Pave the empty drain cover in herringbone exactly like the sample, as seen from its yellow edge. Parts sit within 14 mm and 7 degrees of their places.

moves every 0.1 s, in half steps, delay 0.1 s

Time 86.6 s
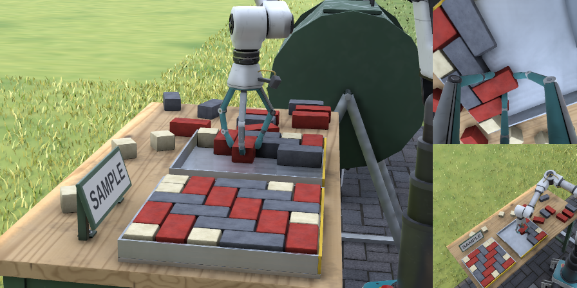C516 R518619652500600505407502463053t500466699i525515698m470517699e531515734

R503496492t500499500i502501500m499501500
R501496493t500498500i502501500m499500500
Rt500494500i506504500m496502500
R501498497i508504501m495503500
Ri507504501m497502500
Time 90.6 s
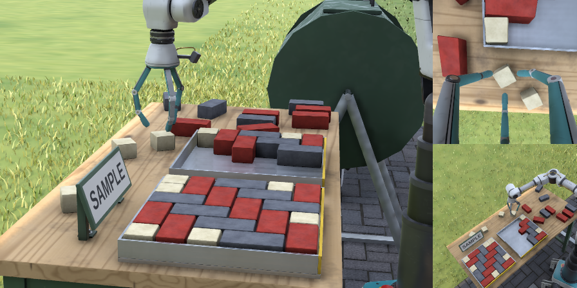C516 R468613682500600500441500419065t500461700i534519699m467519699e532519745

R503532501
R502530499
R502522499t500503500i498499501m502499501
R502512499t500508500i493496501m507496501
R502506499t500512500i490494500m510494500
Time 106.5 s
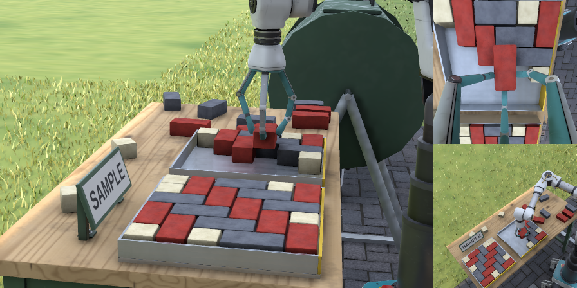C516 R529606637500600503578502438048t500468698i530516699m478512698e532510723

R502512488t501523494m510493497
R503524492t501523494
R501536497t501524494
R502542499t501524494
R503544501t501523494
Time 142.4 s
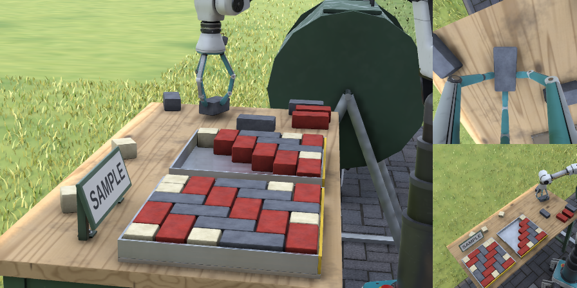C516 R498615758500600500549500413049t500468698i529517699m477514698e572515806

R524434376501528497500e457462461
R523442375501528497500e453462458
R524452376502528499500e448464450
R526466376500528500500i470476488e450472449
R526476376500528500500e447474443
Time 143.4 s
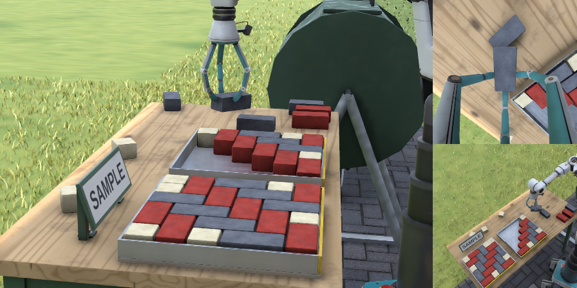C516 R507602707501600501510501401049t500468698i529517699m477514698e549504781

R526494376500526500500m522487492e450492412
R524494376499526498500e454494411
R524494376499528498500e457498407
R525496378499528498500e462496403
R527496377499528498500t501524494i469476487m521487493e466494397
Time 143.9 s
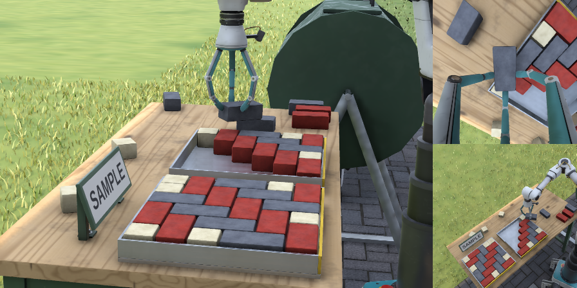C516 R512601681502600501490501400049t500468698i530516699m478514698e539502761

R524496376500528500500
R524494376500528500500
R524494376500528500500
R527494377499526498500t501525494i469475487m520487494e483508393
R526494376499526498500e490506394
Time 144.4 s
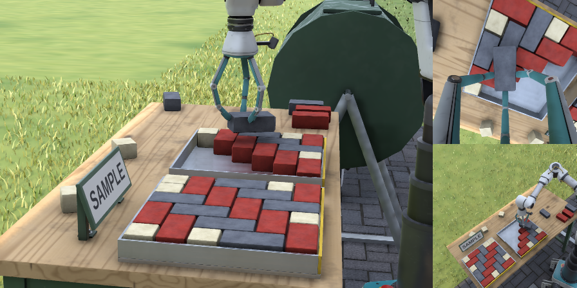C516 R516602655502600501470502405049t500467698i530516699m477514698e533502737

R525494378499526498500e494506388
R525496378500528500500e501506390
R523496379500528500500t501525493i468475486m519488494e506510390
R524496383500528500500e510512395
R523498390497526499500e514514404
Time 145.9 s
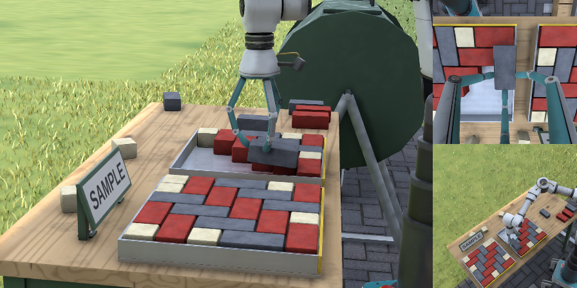C516 R524605611503600500437502422047t500467698i528517699m479512698e536507699

Rt501524494
Rt501524494
Rt501524494i472471487m510494497
R502496499499502498500t501525494
R498498501t501524494i473471487
R494502502499502496500t501524494
R493506503499500496500t501524494
R494516502499500496500t501524494i473472487
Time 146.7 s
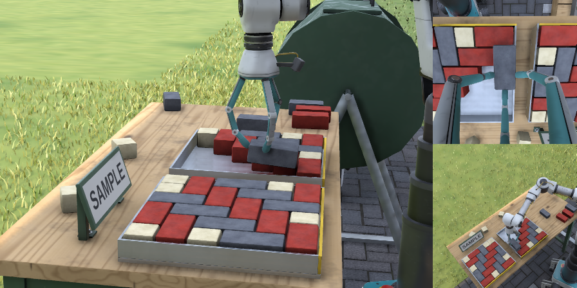C516 R524605612504600499437502423047t500467699i529516699m480512698e536508700

R498528501t501524493
R502538499t501524493
R506542498t501524493
R506538498t501524494e500522489
R506530500t501524494
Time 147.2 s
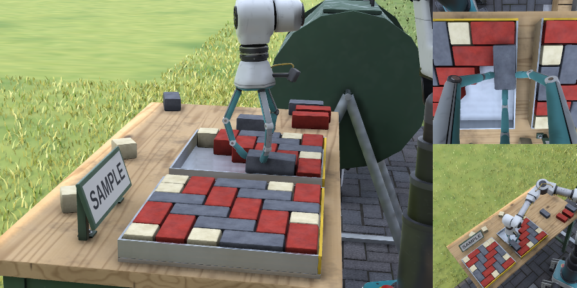C516 R523613612506600499437503423047t500467698i529516699m480512698e535513699

R506520498t501524493
R504508499t501524493
R504506499t501512497i486486495m505497499
R502504499t500500501i500500501m500500501
Rt500499500i501501500m499501500
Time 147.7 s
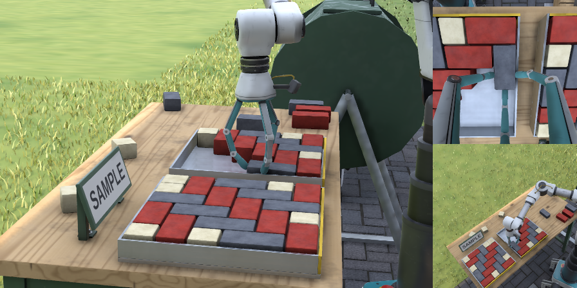C516 R523617612505600498437502423048t500466698i529516698m479512698e535514699

R498502501t500499500i502501500m499501500
R497500499t500500499i502502500m498501499
R497500499t500499500i503502501m498501500
Rt500493500i507505501m489506500
Rt500492501i508506501m488507501
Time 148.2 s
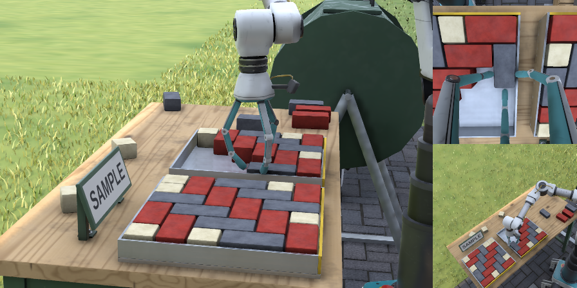C516 R523617612506600498437502423054t500463699i531517698m476514698e535515699

Rt500495501i509506501
Rt500501501i503502501
Rt500503500i498499500m498501501
hold
R503498501i497498500
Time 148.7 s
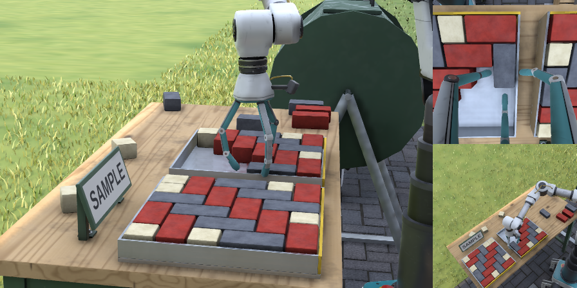C516 R523617612506600499437503423072t500458700i538522700m464521699e535515699

hold
hold
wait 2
R502492499
R501486504
R501472519
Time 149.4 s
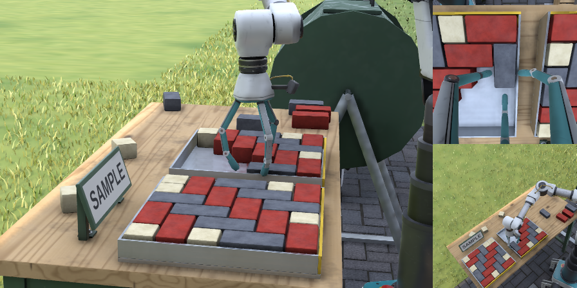C516 R523617612506600499437503423070t500459699i536521700m464521700e535514699

R503464540501500502500t500502500i498499500m502499500
R503458572t500505499i494496499m506496499e487460570
R504460597t500501500i499499500m502499500e486454596
R504468617501502502500
R505478625m498501500
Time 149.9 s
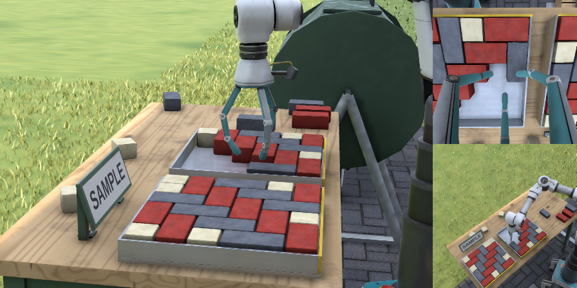C516 R523610625505600499437502423063t500461699i533519699m468519699e533506715

R505488627
R503492626e503482617
R505498625503500501500e510484617
R503498626e515488614
R505498625e521492619
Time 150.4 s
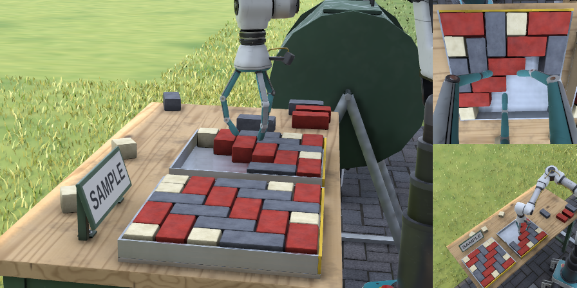C516 R523608652503600499436501423066t500460699i534520700m466520699e534502740

R505498627503502501500e528494618
R505498625e534496618
R505498627e541500619
R503498626501500502500e548500614
R503498626
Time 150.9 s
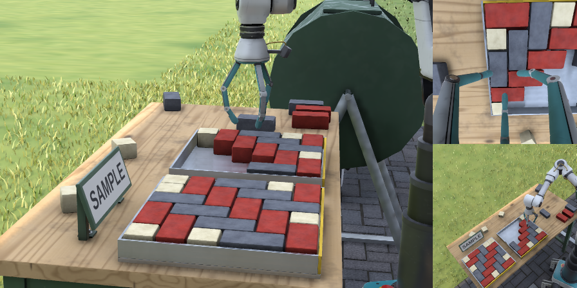C516 R523608679502600499435501424066t500460699i534520700m466520699e541501766

R505498625
R505498625503502501500
R505498627503502501500e572518605
R504498623
R504500619e584542602
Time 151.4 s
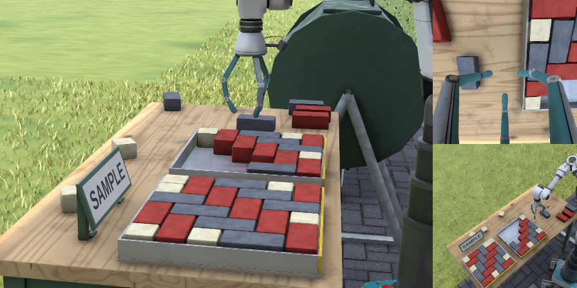C516 R523608707501600499435500424066t500460699i534520700m466520699e556504790

R506506612501500502500e584548592
R503514594
R501516573503500503500
R503518544
R503518525
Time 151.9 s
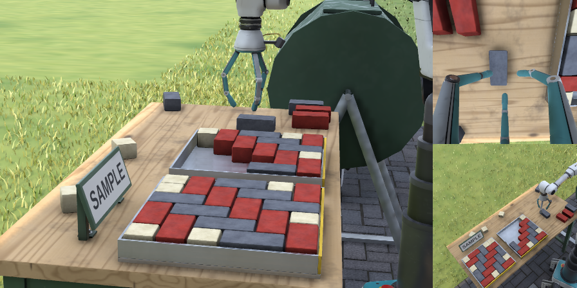C516 R524610728500600499435500424066t500460699i534520700m466520699e569511804

R503512507
R503506501
R502500499
hold
hold
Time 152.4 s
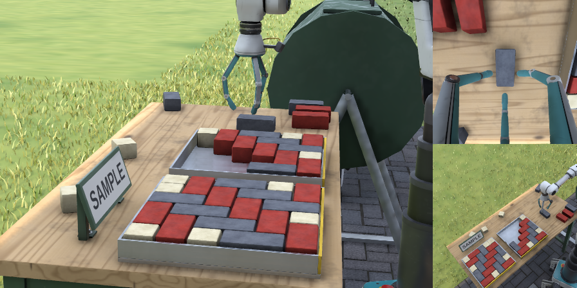C516 R524613730500600500435500424066t500460699i534520700m466520699e570512804

R501506497500502500500
R503516497
R503528497
R501534497e501532502
R501532497e502530506
R502526499t500503500i497499500m502499500e501526502
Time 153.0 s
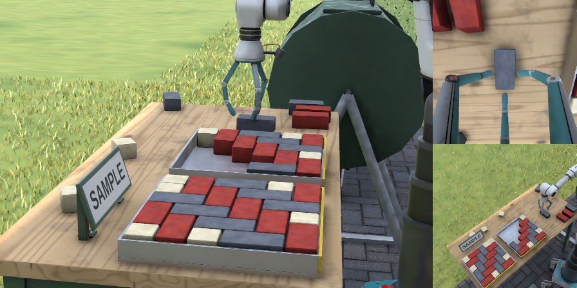C516 R524618730500600500434501425066t500460699i534520700m466520699e569516804

R502516499t500508500i492496500m507496500e504512505
Rt500512500i489494500m510494500e503506503
Rt500502500i497498500m502499500
Rt500510497i486491496m511494497
R501500497t500520494i474483491m524486492
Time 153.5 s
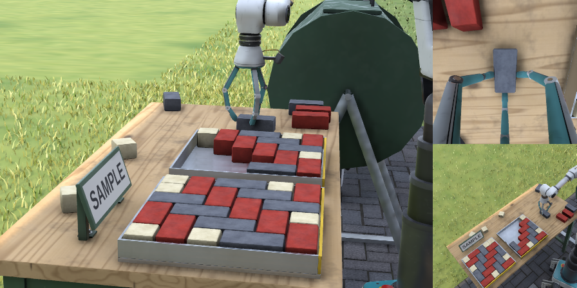C516 R524620730500600500434500425054t500466699i529518700m472516699e568517804

Rt500525492i468479487m530482489
Rm529483490
Ri469479488m528484490
Ri470479489
R503496497
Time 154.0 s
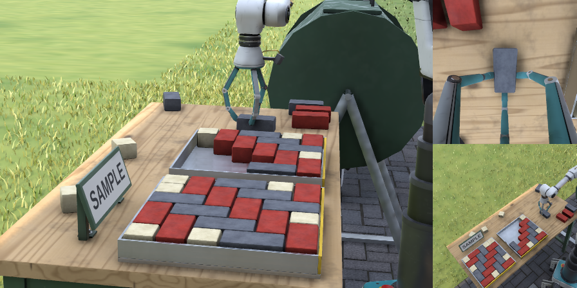C516 R524621730500600500434500425051t500467698i527517699m474515698e568517804

R503494497
R503492497
R501486497i471478489
R502482495
R500474478
R499468460t500524494i470477488m525487492
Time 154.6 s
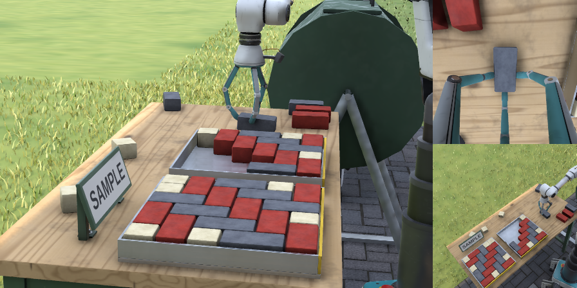C516 R524619729500600500434500425049t500468698i528517699m476514698e568517804

R495456427e454472460
R492444404499498498500
R491434385
R490434377i471476488m524487492
R491442374e429466408
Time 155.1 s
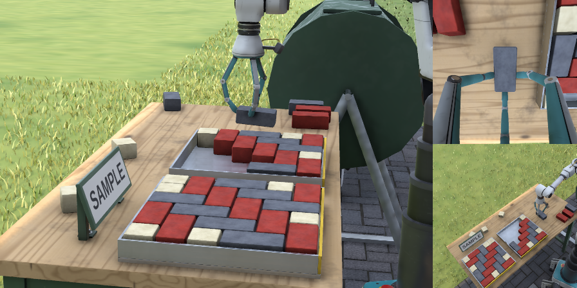C516 R522609710500600500435500424049t500468698i528517699m476514698e555510791

R489452375499498498500e434466404
R489464375e439472400
R490476377i471475487m523487492e444486402
R492484376499500498500e448490396
R491488374e452498394
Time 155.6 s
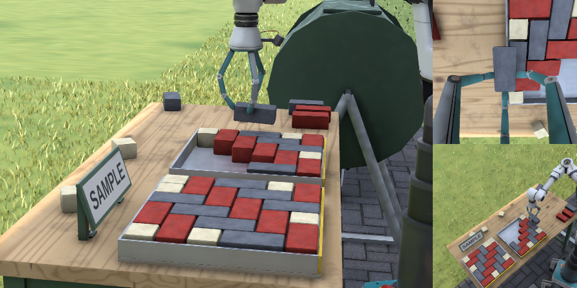C516 R519602684501600500435501424049t500467698i529516699m477514698e542504769

R494496376499498498500e458502390
R489496375497498499500e463506390
R490498377e469504390
R489492375497500499500
R491494374i470475487m521487493
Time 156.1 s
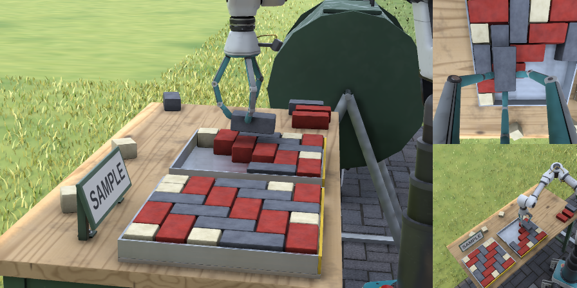C516 R516602657502600500436501423049t500467698i529516699m477514697e534504744

R490496377499498498500
R489498382
R491498392e498514397
R496504409e501516411
R497508428e503516432
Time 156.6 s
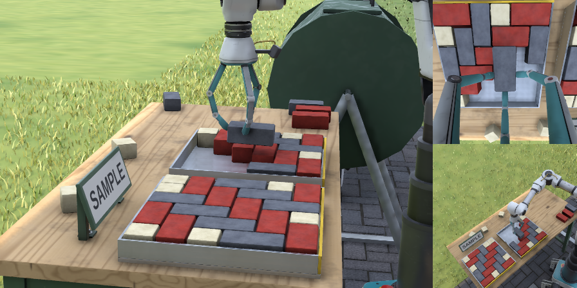C516 R514603633503600500437502423049t500467698i529516699m477514698e532508720

R497510454t501525493i470474487m520488494e502518456
R499508475497500499500e500514474
R500504489
hold
hold
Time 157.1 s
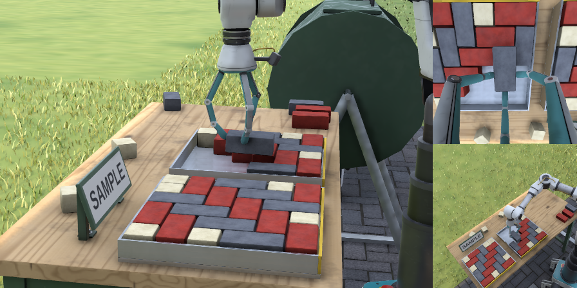C516 R513605627504600499437502423049t500467698i529516699m477514698e532510714

Rt501524494m518488494
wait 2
R499502498499502498500
R497510497500504496500
R497526499
R499538498501504497500t501525493i469474486m517489495
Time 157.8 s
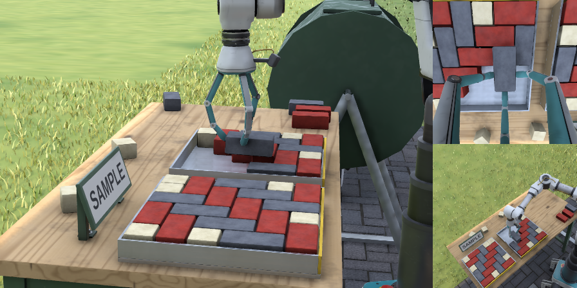C516 R513607627505600499436502423049t500467698i529516699m477514698e532512714

R504546499
R506546498
R506536498t501524494i470474487m517489495
R508528499
R506514498t501525493i470473486m516489495
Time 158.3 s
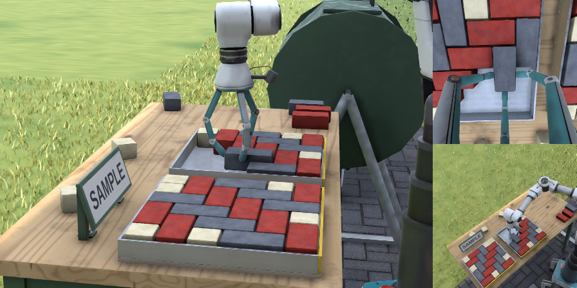C516 R513616627505600499435503424049t500467698i529516699m476514698e532518713

R506510498t501519496i476481491m512492497
R504504499t500506499i492493498m504497499
R502502499t500499500i501500500m499500500
R498498501t500499500i501501500m499501500
R496496500t500499500i501501500m499501500
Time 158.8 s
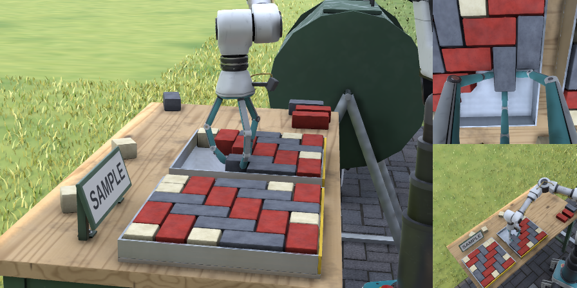C516 R513619627505600499435503424053t500465699i530517699m475514698e532519712

Rt500499500i501501500m498501500
Rt500495500i505502500m494504500
R502498499t500493500i505503500m491505501
Rt500495501
Rt500499501i501501500m495503501
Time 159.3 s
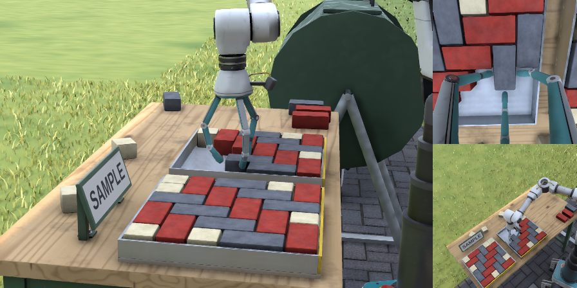C516 R512618627506600499435503424067t500458699i535520699m468519699e532519712

hold
R502492499e501492502
R503484501e501484502
R500468511501504502500e499478513
R496458527501510502500e497474531
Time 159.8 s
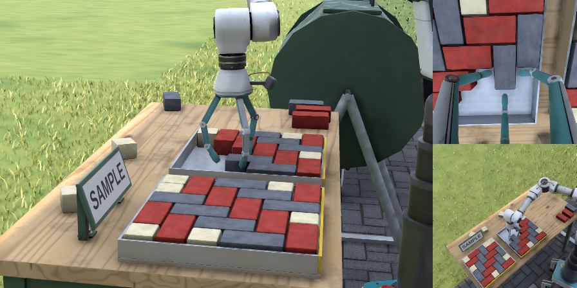C516 R512617627506600499435503424070t500459700i536521699m464520699e532517713

R487454559501516502500t500505499i494496499m506496499e495472564
R479456588500522500500t500502500i498499500m501499500e496468588
R472464612500524500500t500506499i493496499m507496499e498472604
R470474624500526500500t500499501i502501501m498501501e503478611
R469486628501526502500t500498500e509484615
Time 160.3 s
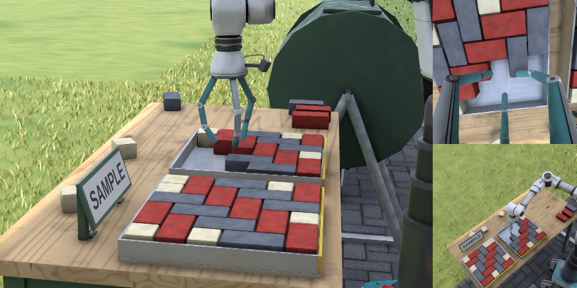C516 R508609643504600498425502434058t500464699i531517699m469517699e531510731

R470494630501526502500e513490609
R467498629503526501500t500499500
R467496629502526499500
R467498629502526499500
R468498631500526500500e531502600
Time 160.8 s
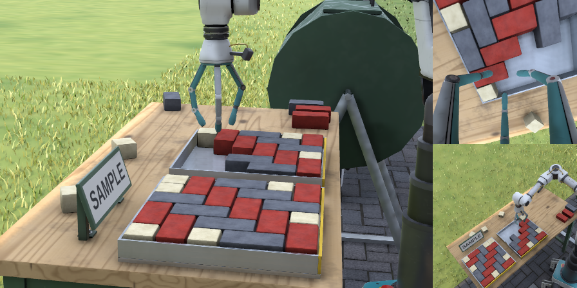C516 R501608671503600498414502449065t500460700i534519700m466519700e536509755

R470498630501526502500e534500592
R469498628503526501500e537500587
R469496628503526501500e540502583
R469498628503526501500e538508575
R467498629503526501500e543506575
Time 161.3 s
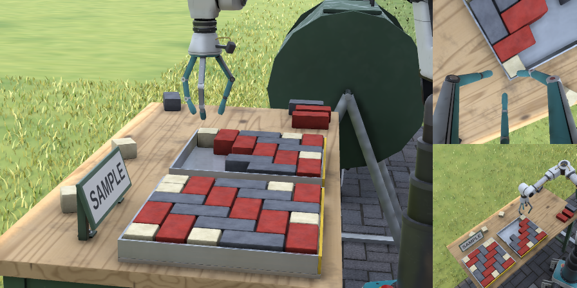C516 R494608699502600498406502467065t500460700i534519700m466519700e544509774

R467498629503526501500e543508571
R467496629501526502500e543508565
R468498631503526501500e540510557
R467496629503526501500e537508550
R467496629503526501500
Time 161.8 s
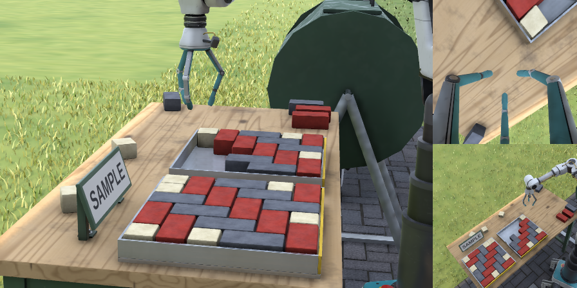C516 R486608727501600498401501486065t500460700i534519700m466519700e553510788

R469496628503526501500
R468498631503526501500
R468498631503526501500e524510527
R467498629503526501500e519508520
R469496628501526502500e512506515
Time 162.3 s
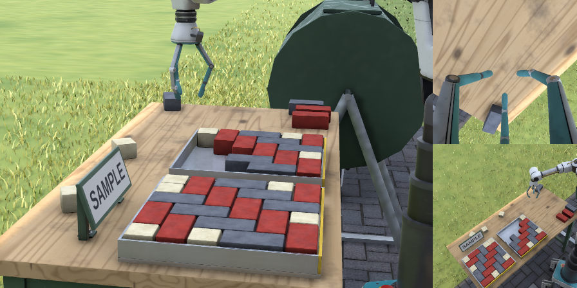C516 R479608755501600499400501505065t500460700i534519700m466519700e559512795

R469496628501526502500
R470496630503526501500
R469498628503526501500
R469500622503526501500
R472502612503526501500e479510480
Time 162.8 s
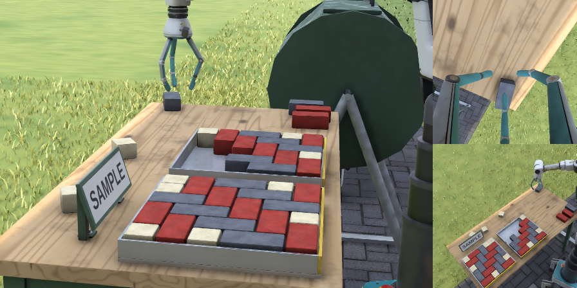C516 R471608783500600499403501524066t500460700i534519700m466519700e561515797

R478510595503524501500
R484514573503520501500
R491518547503514501500
R495516526
R499510509503504501500
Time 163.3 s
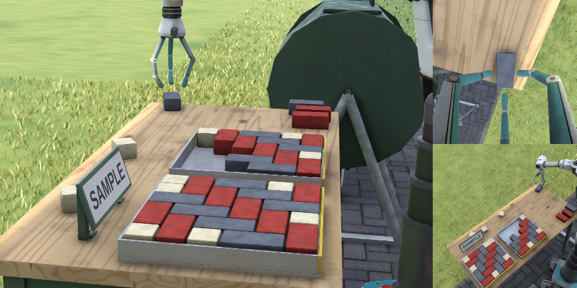C516 R467611800500600500408500538066t500460700i534519700m466519700e557517794

R503504501
R504500499
hold
hold
hold
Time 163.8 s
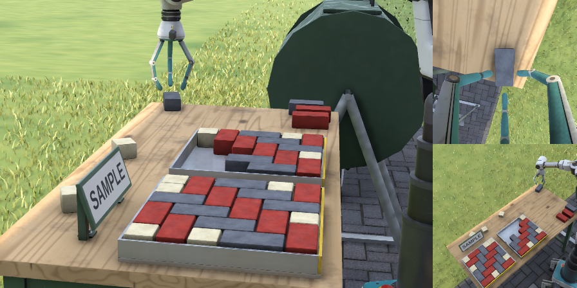C516 R466613801500600500408500539066t500460700i534519700m466519700e557517793

hold
hold
R505494496
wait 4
R506504498
R507514495
R507526495
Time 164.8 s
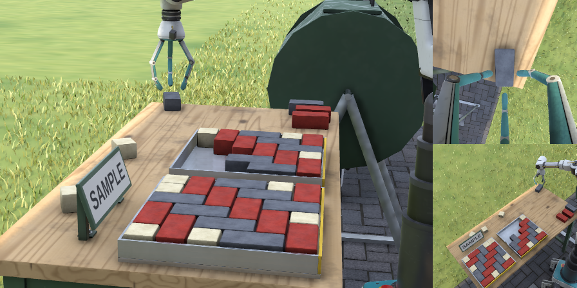C516 R467613801500600500408500539066t500460700i534519700m466519700e557518794

R505532496
R503530497
R504522499t500503500i497498500m503499500
R504514499t500508500i492496500m508496500
Rt500512500i489494500m511494500
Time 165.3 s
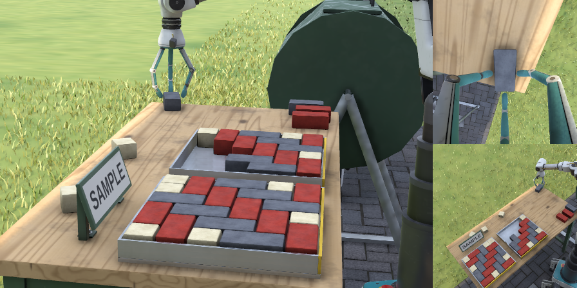C516 R467620801500600500408500540062t500462700i532518700m468519700e556520793

Rt500503500i495497499m504498499
R505498496t500511497i484489495m514492496
Rt500521493i472482489m526485490
Rt500525492i468479487m531482488
Ri469479488m530483489
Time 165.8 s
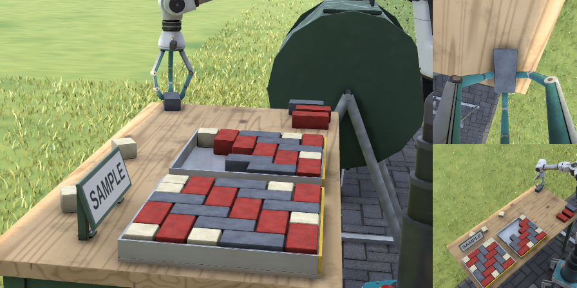C516 R467620801500600500408500539051t500468699i527518699m473515699e556521793

Ri470479489m529484490
hold
Ri471478489
R502492499
R501490497
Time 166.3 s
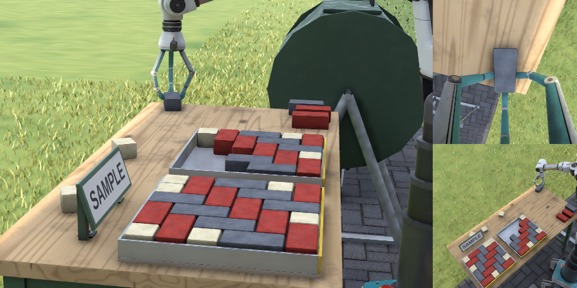C516 R467620801500600500408500539051t500467698i528517699m474515699e557521793

R503486497
R505480491
R508472477498494501500
R513464458498486501500i471477488m525486491
R521452427498478501500i471476488m522488493e509476512
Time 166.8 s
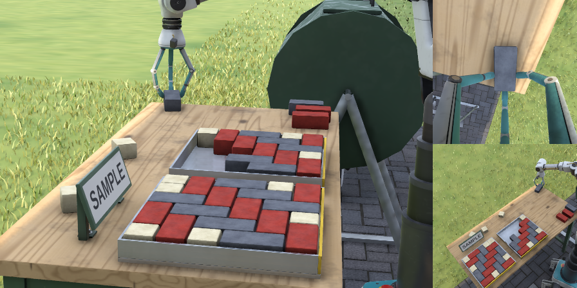C516 R467618798500600500407500537048t500468698i528517699m477513698e558519794

R525442402499474498500e513472510
R531434382499472498500e509470507
R532434375497472499500i471475488e506472504
R533442371497472499500e499474498
R533452371497472499500i471474488e491478488
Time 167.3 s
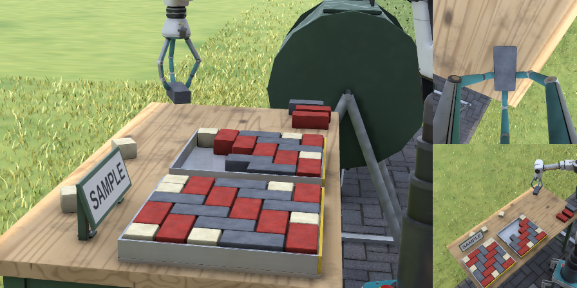C516 R473606775500600500402500518048t500467698i528517699m478513698e561512797

R531464372497472499500
R531474372497472499500
R531484373497474499500
R531490373497474499500i471474487m520488493e470494469
R531494372497472499500e468490463
